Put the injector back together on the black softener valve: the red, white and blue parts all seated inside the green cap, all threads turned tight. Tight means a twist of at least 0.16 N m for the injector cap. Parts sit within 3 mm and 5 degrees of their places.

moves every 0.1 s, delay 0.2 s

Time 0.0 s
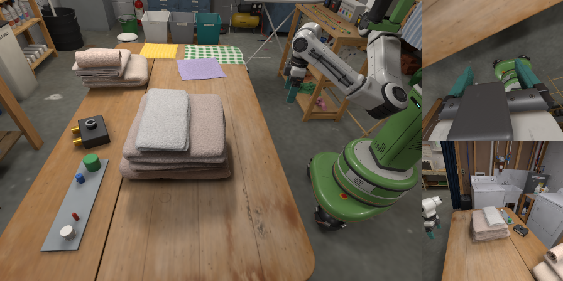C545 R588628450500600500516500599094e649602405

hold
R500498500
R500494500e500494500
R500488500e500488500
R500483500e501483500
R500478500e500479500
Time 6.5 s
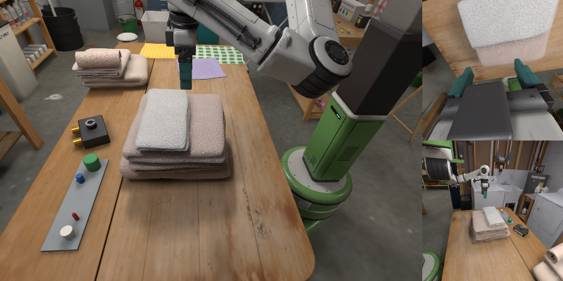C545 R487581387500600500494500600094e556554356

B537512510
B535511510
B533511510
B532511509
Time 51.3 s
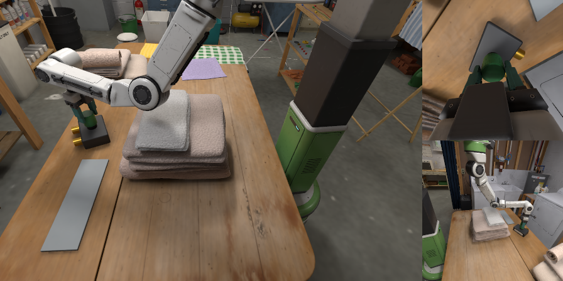C545 R385653430499600500459500409053e461596394

R500501500500550500500
R500501500500555500500
R500501500500555500500
R499501500500555500500
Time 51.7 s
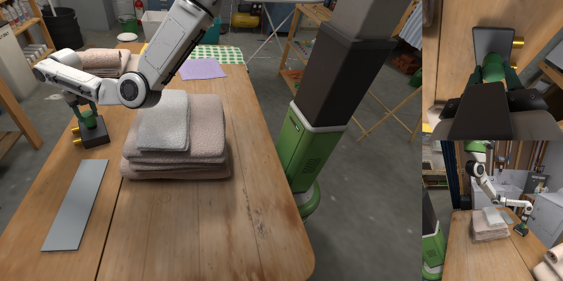C545 R385653430500600500418500442049e456590386

R499501500500555500500
R499501500500555501500
R499501500500555501500
R499501501500555500500
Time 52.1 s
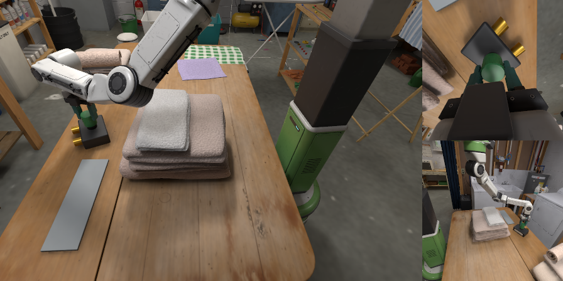C545 R385653430500600501402500519049e452585381

R499501501500552501500e494493496
R500501501500540501500
R500501500500527501500
R500501500500520501500
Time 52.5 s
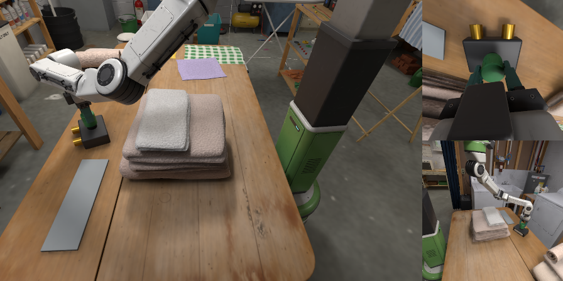C545 R385653430500600501445500583049e448580378

R499501501500518500500
R499501501500518500500
R500501501500520501500
R500501501500533501500
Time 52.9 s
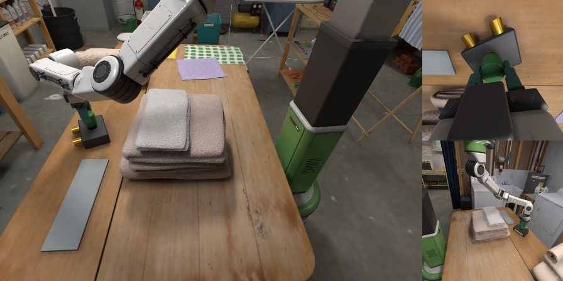C545 R385653430501600500477500597049e446578378

R500501501500547500500
R500501501500553500500
R500501501500552500500
R500501501500540500500
